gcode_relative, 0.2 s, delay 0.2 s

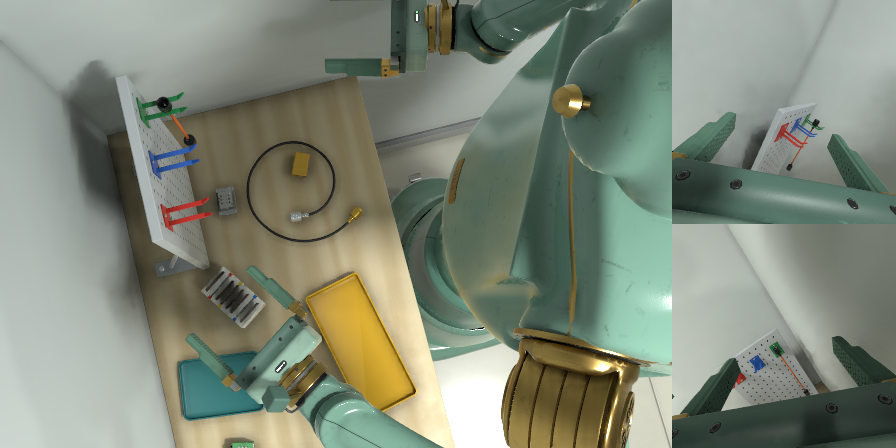R 343 -166 1248, 97 23 -7, 20 -94 -29, 110. L 390 229 1217, 88 -47 -4, -46 -87 18, 110. Camera 244 235 2311, 3 -14 -99, -97 -25 0

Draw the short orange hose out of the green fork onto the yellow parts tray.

T1 G91 G1 X-5.0 Y-1.4 Z-5.3
T2 G91 G1 X14.6 Y-26.6 Z0.5 A-3.8 B4.6 C5.8 S110.0
